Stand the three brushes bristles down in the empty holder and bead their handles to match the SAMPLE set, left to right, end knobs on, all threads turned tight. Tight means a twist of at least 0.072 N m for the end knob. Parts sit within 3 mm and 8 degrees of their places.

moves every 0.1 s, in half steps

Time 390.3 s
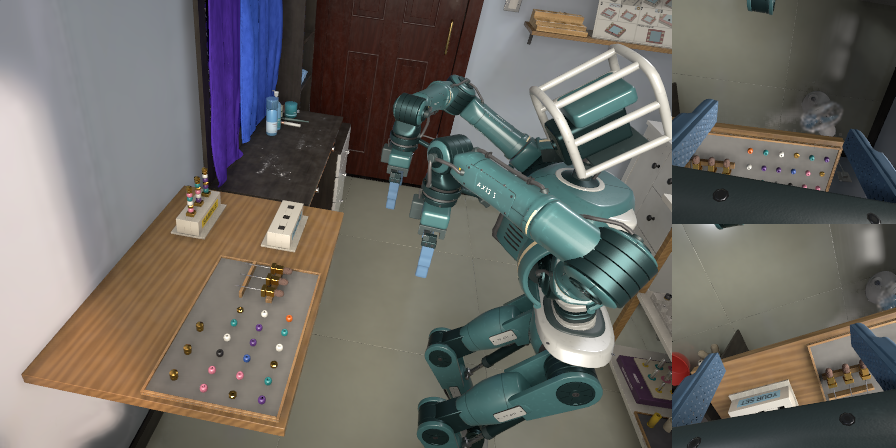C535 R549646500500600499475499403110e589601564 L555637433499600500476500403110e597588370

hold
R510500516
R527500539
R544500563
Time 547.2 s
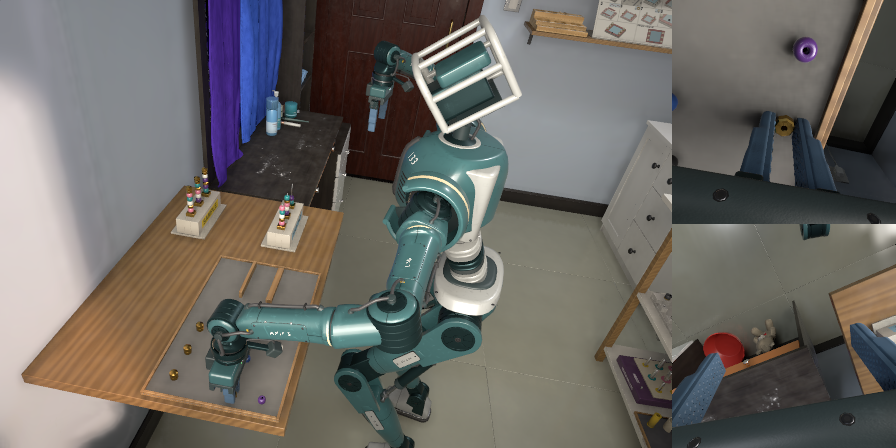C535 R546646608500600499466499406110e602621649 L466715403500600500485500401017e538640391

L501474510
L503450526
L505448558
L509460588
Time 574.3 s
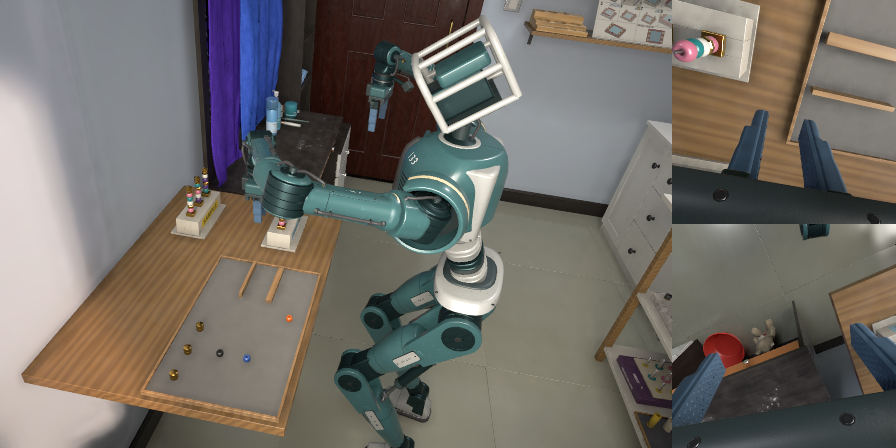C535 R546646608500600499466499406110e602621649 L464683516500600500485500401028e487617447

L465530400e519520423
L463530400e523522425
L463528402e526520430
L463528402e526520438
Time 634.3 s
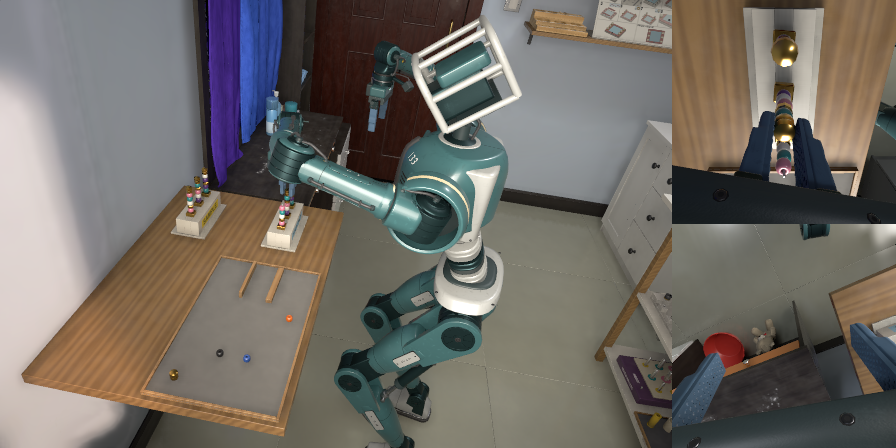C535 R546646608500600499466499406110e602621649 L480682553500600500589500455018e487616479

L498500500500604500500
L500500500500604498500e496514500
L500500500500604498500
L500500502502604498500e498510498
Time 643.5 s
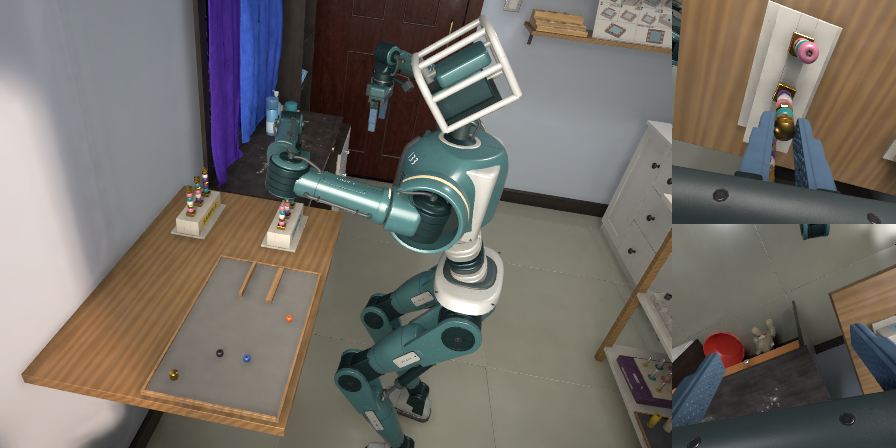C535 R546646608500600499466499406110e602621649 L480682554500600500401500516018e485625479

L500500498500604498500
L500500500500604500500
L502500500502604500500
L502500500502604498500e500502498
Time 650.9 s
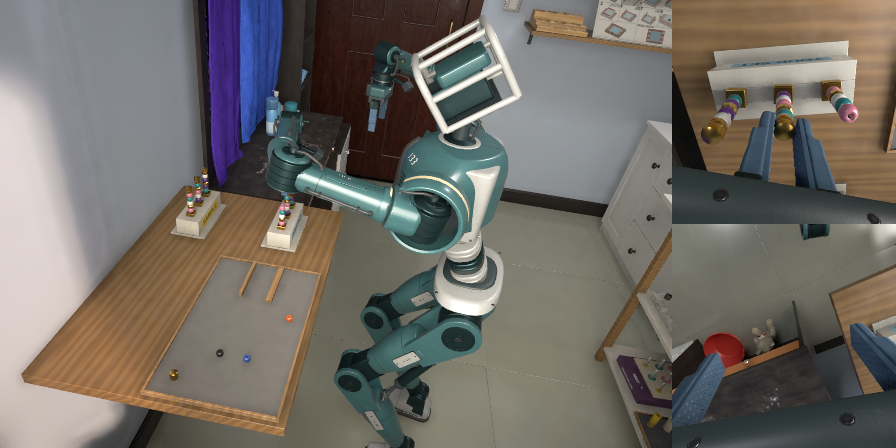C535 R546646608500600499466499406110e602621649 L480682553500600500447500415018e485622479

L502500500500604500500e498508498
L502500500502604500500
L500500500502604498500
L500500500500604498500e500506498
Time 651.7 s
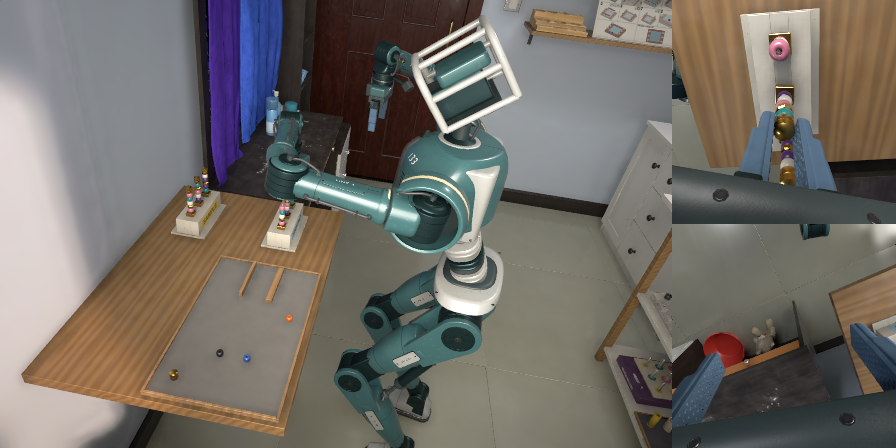C535 R546646608500600499466499406110e602621649 L480682553500600500415500552018e485626478

L500500500500604500500e500502498
L500500500502604500500
L500500500502604498500
L500500500500604500500
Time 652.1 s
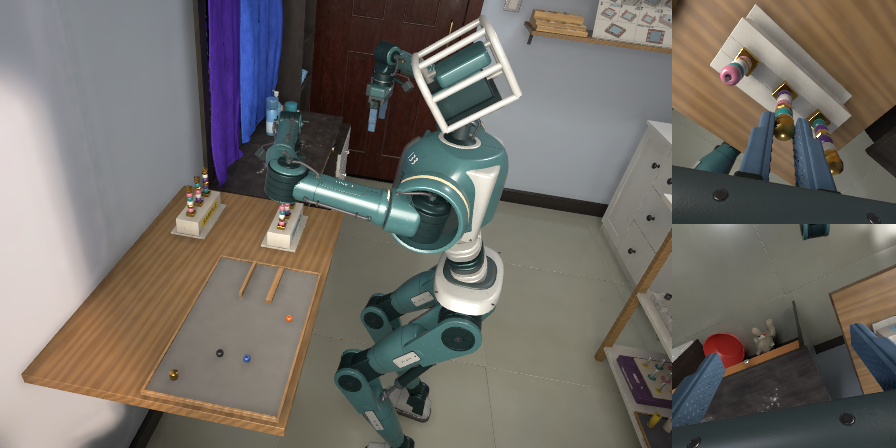C535 R546646608500600499466499406110e602621649 L480682553501600500477500597018e484628478

L500500500500604500500e500502502
L500500500500604500500
L500500500502604500500
L500500500502604500500e500500498
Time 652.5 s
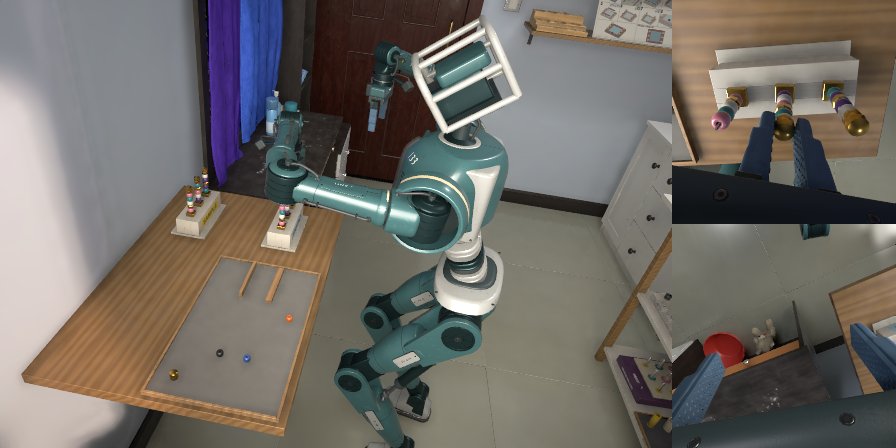C535 R546646608500600499466499406110e602621649 L480682553500600500552500585018e484629478

L500498502500604498500
L500498502500604498500
L500500500502596500500
L502500500502560500500
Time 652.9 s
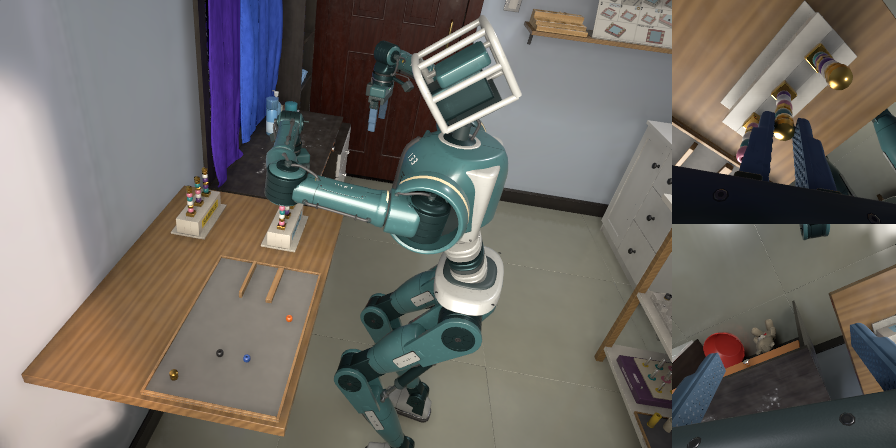C535 R546646608500600499466499406110e602621649 L480682553500600500595500530018e484630479

L502500500500522500500
hold
L500500500
L500500500500500498510
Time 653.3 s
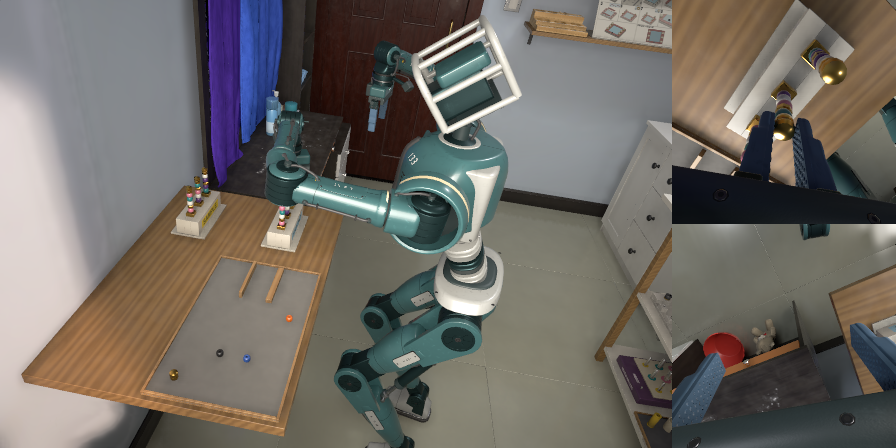C535 R546646608500600499466499406110e602621649 L480682553500600500597500526019e484630479

L500500500500500498507
hold
hold
L500500500500492500500
L500500500500456502500e500494500
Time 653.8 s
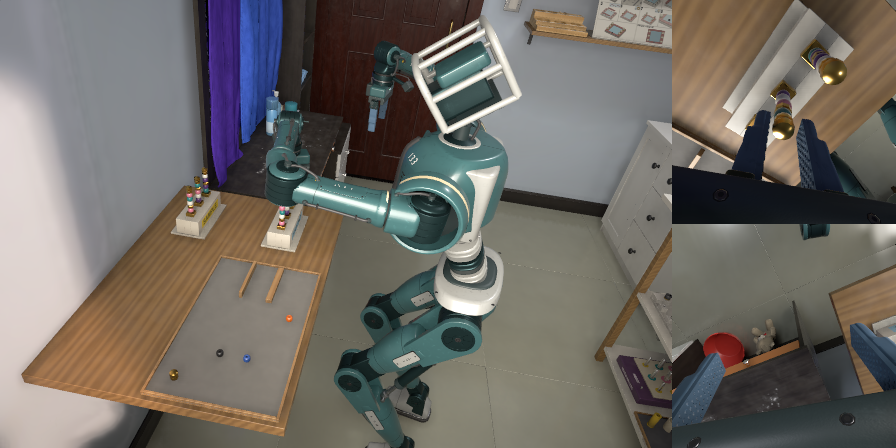C535 R546646608500600499466499406110e602621649 L481682553501600500596500528025e484630479

L500500500500418502500
L500500500500400500500e500492500
L500502500500396500500
L500500500500396500500
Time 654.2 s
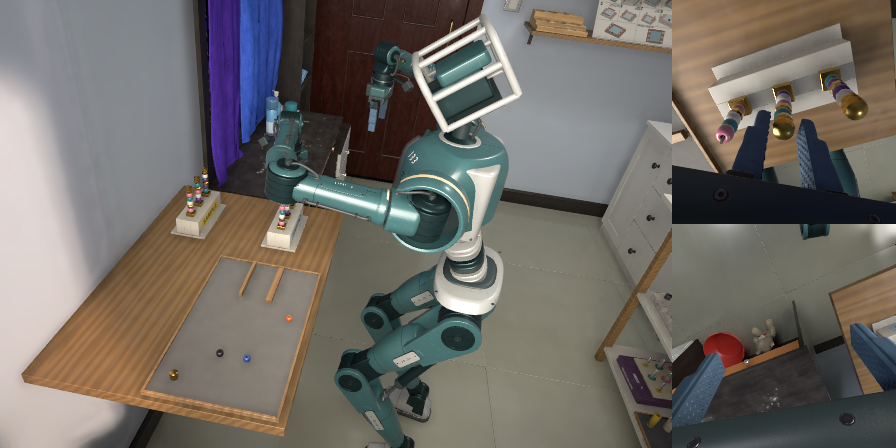C535 R546646608500600499466499406110e602620649 L480682553500600500556500583025e484629479

L500500500500396500500e502490498
L500500500498396500500
L500500500498396500500
L500498500500396500500
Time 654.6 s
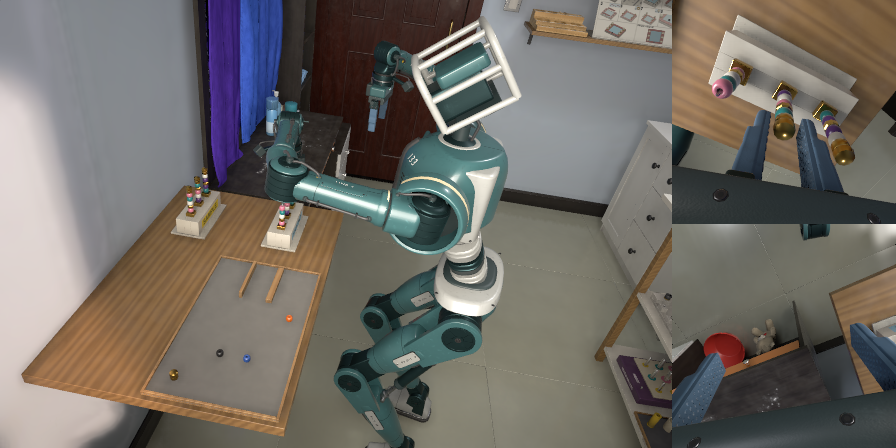C535 R546646608500600499466499406110e601621649 L481682553501600500482500598025e485628478

L500500500500396502500e500494498
L500500500498396500500
L500500500500396500500e500492502
L500502500500396500500
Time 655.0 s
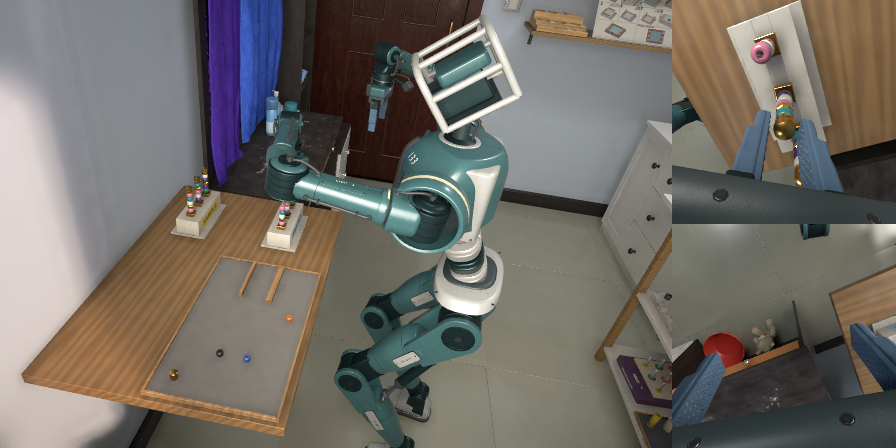C535 R546646608500600499466499406110e602620649 L481682553500600501418500557025e485627478

L500500500500396500500e502488500
L500502500498396500500
L500500500498396500500
L500500500500396500500
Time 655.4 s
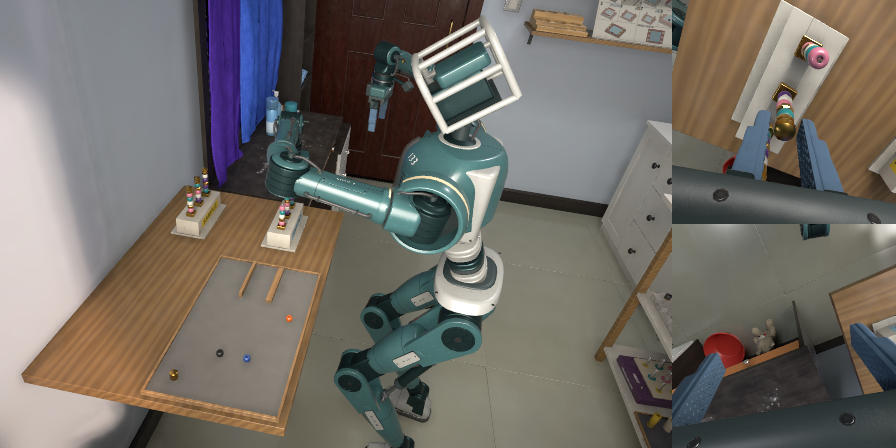C535 R546646608500600499466499406110e602621649 L481682553500600500402500482025e485625479

L500500500500398502500e502488500
L500500498498396500500
L500500500500396500500
L500500500500396500500e502488502
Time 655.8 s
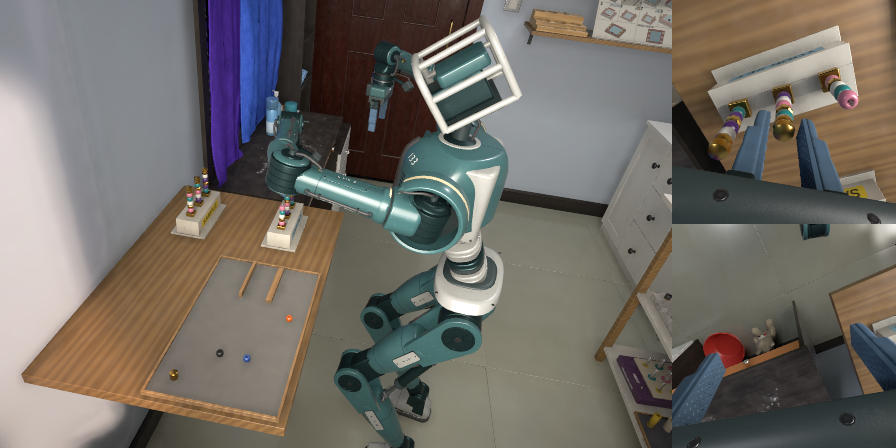C535 R546646608500600499466499406110e602621649 L480682553500600500442500418025e485623479

L500500500500396500500
L500500500500396500500
L500500500498396500500e502490504
L500500500498396502500
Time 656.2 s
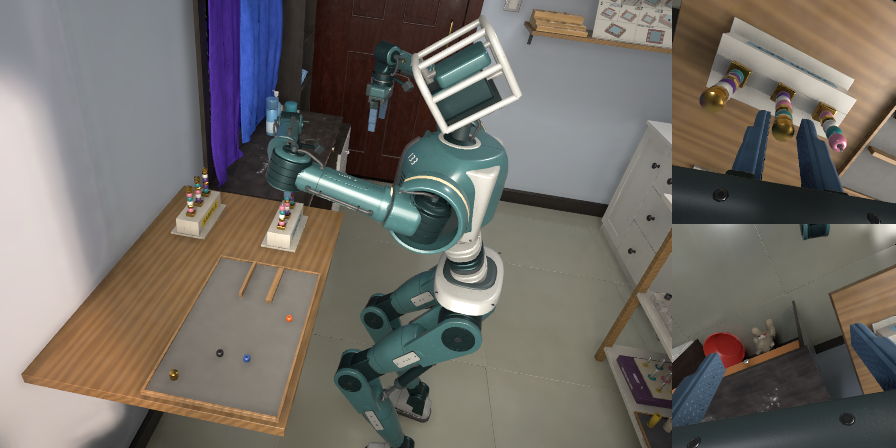C535 R546646608500600499466499406110e602621649 L480682553500600500517500401025e486621479

L500500500500396502500e504482500
L500502500500398500500
L500500500500398500500
L500500500500396500500
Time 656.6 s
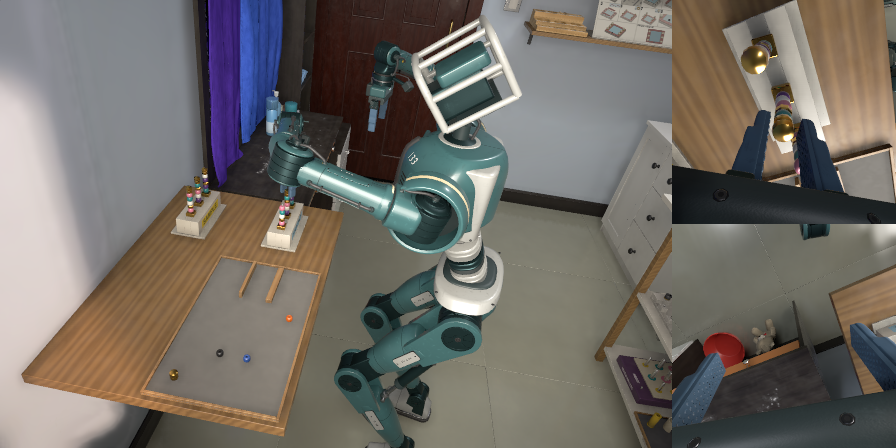C535 R546646608500600499466499406110e602621649 L480682553500600500581500442025e486618479

L500500500500402500500e504486501
L500500500498438500500
hold
hold
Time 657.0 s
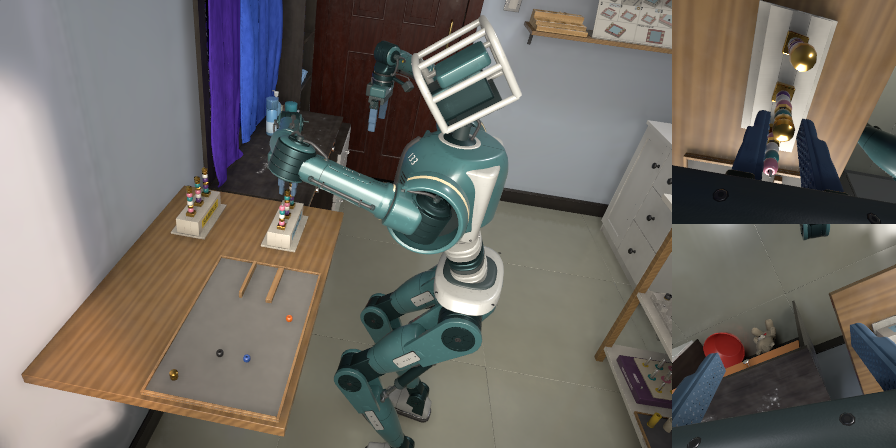C535 R546646608500600499466499406110e602621649 L481682553500600499599500485025e487616480

L500500500500500500494
hold
L500500500500500500494
hold
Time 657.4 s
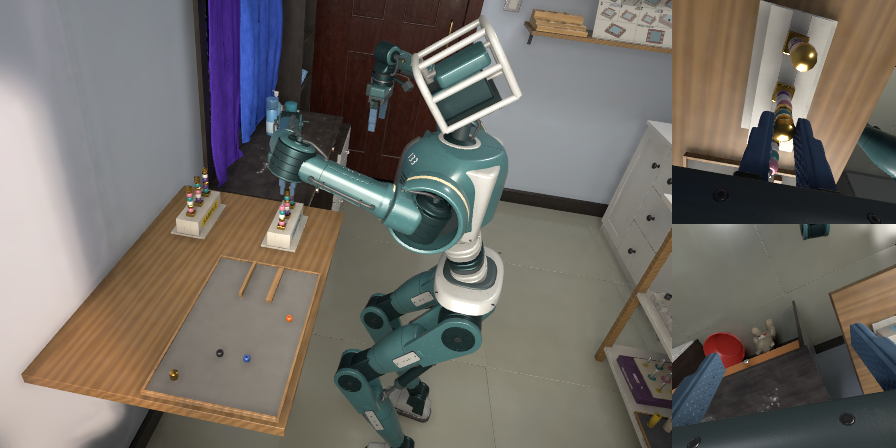C535 R546646608500600499466499406110e602621649 L480682553500600499599500485018e487616480

L500500500502502500494
hold
L500500500500500500500
hold
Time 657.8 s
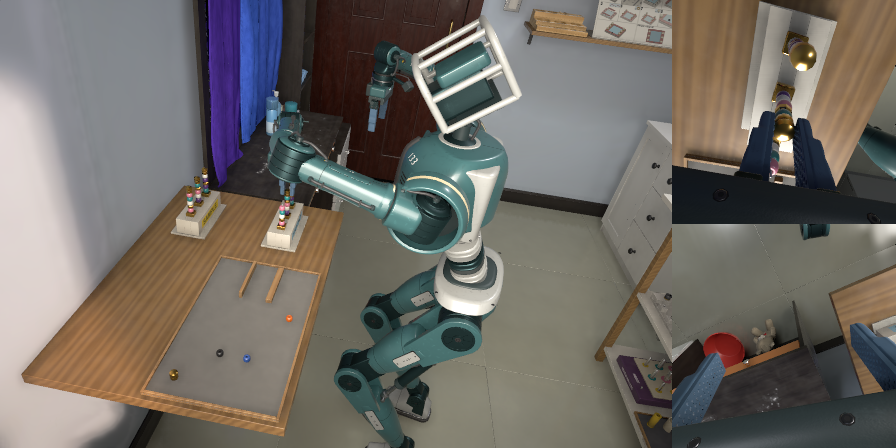C535 R546646608500600499466499406110e602621649 L480682553500600500599500484018e487616480

hold
L500500500500544500500
L500500500500588500500
L500500500500602500500e498508496
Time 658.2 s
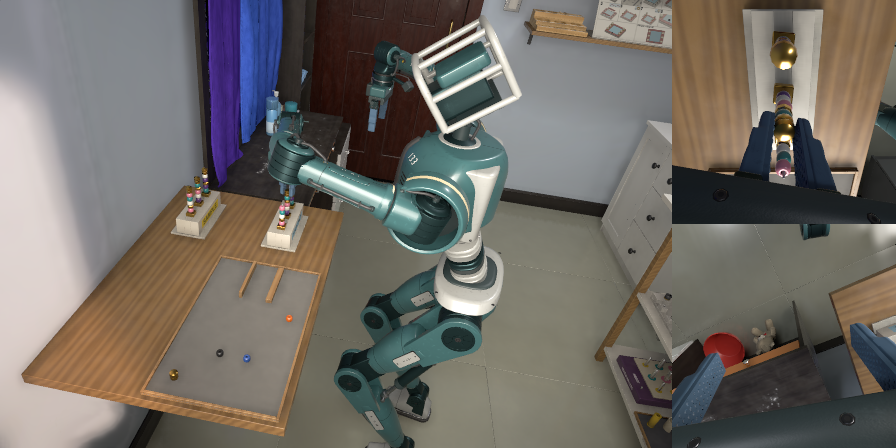C535 R546646608500600499466499406110e602621649 L480682553500600499589500454018e487618480

L500500500502602500500
L500500500502604498500
L500500500500606498500
L500500500500606500500e498508500
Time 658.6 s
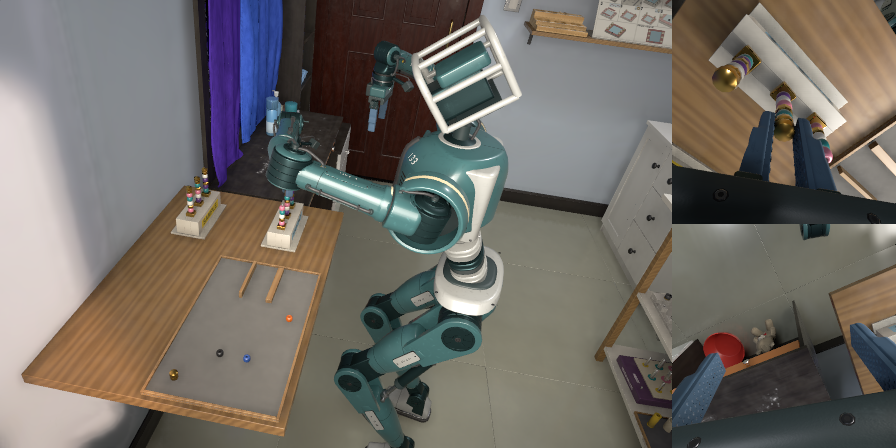C535 R546646608500600499466499406110e602621649 L480682553500600500531500405018e486621479

L500500500500604500500
L500500500500604500500
L500500500502604500500e498508498
L500500502502604498500
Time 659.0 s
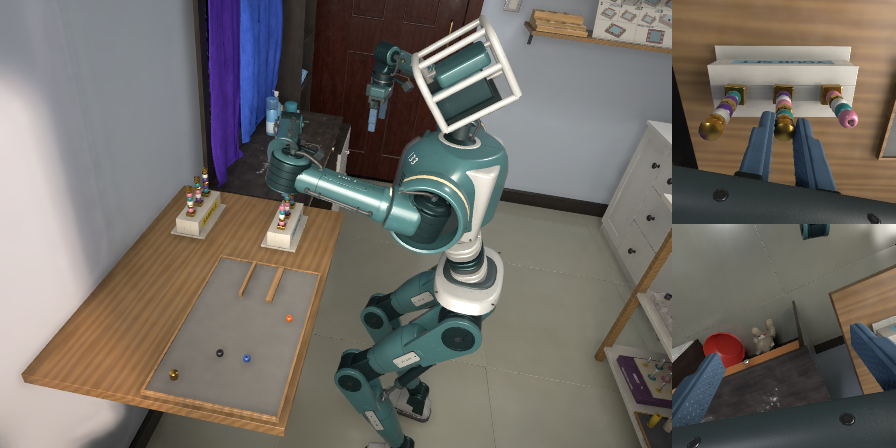C535 R546646608500600499466499406110e602621649 L480682553499600500455500411018e485622479

L500500502500604498500
L500500500500606500500e498510500
L500500500502604500500
L502500500502604500500e500502496
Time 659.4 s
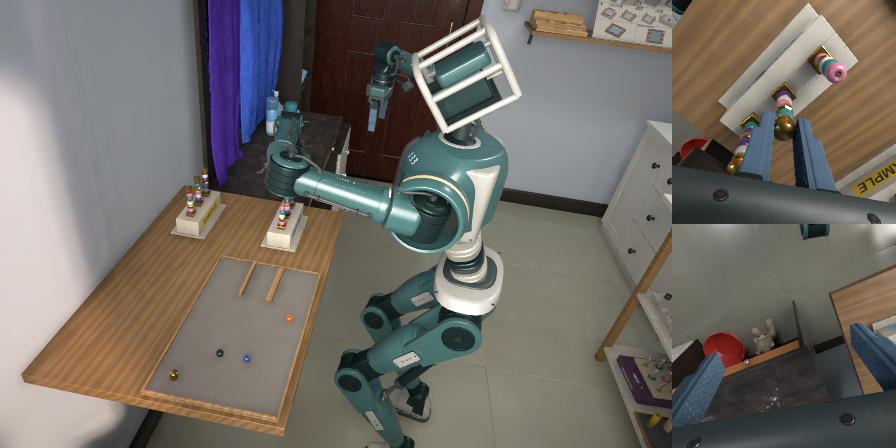C535 R546646608500600499466499406110e602621649 L480682553500600501405500469018e485625478

L502500500500604500500
L500498500500604498500
L500500500500606498500
L500500500500606500500e500502498
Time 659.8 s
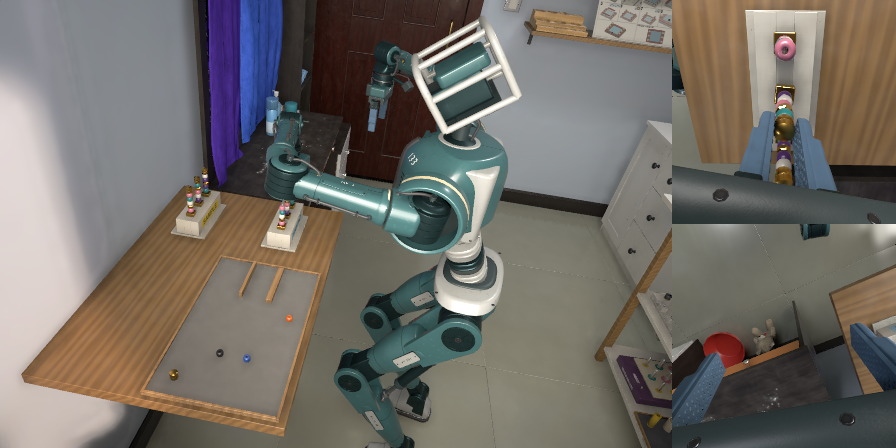C535 R546646608500600499466499406110e602621649 L480682553500600501411500546018e485627478

L500500500500604500500
L500500500500604500500
L500500500500606500500
L500500500502606500500e500502498
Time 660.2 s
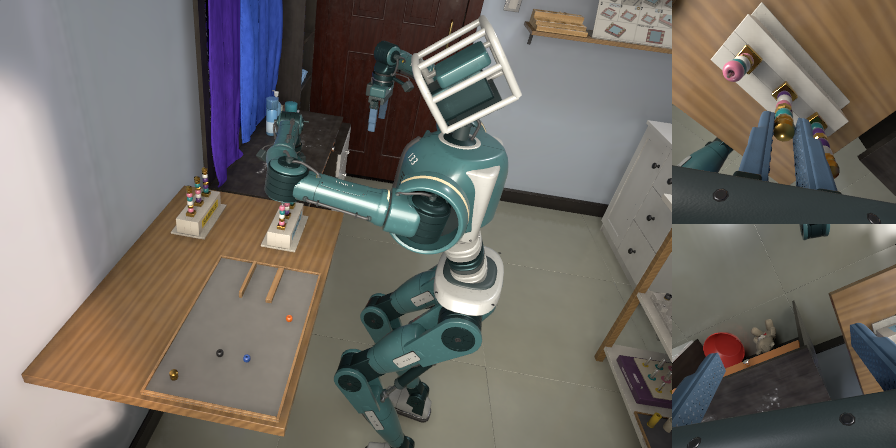C535 R546646608500600499466499406110e602621649 L480682553500600500469500595018e485628479

L500500500502598500500
L500500500500562500500
hold
hold
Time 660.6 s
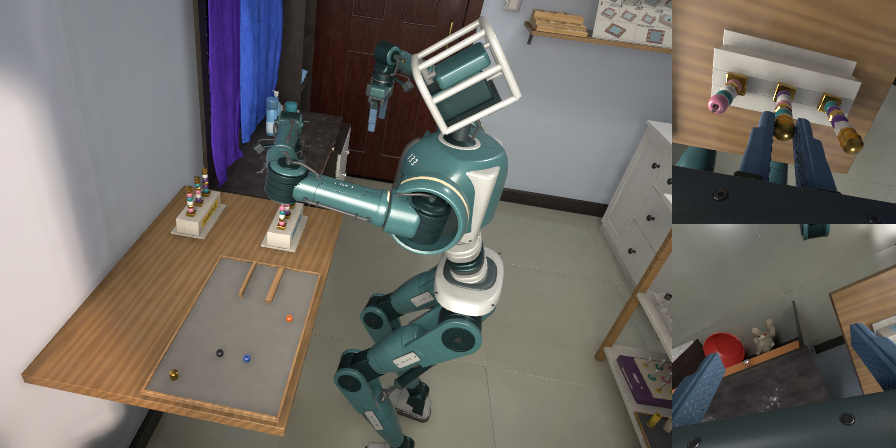C535 R546646608500600499466499406110e601621649 L480682553500600500516500599018e485628479

hold
L500500500500500500512
hold
hold
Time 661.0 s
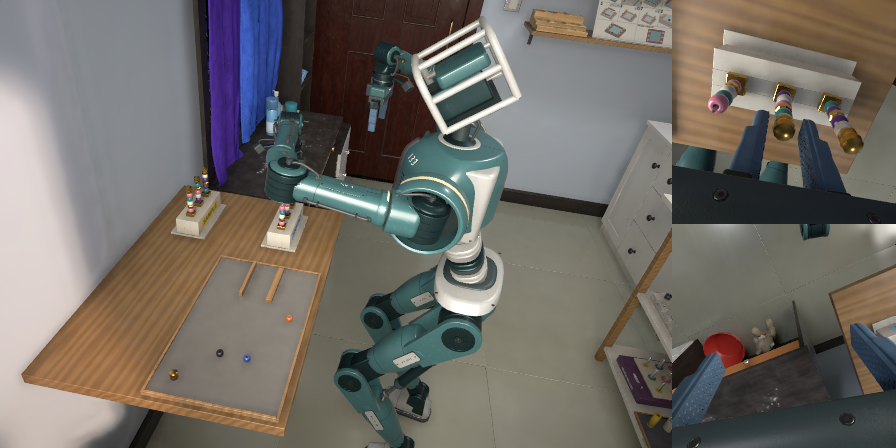C535 R546646608500600499466499406110e601621649 L480682553500600500515500599030e485628479

hold
L500500500500476500500
L500500500500432500500
L500500500500400500500e500492500
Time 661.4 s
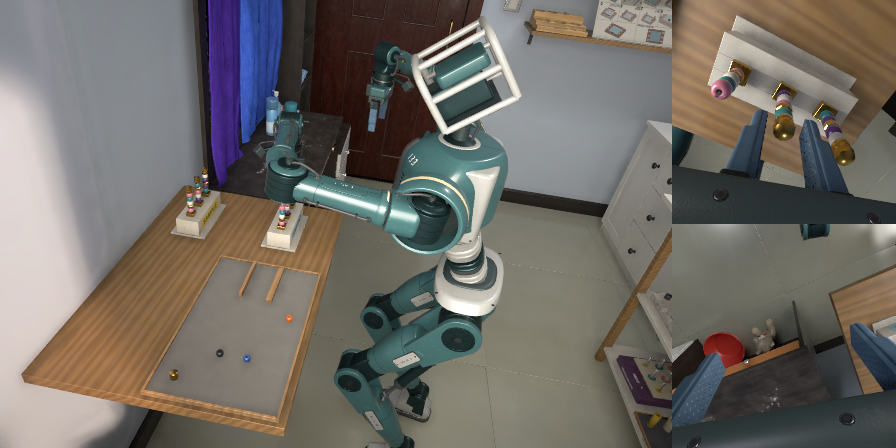C535 R546646608500600499466499406110e601621649 L481682553500600500482500598030e485629478

L500500500500390500500
L500500500500390500500
L500500500498390500500e502490498
L500498500498414500500
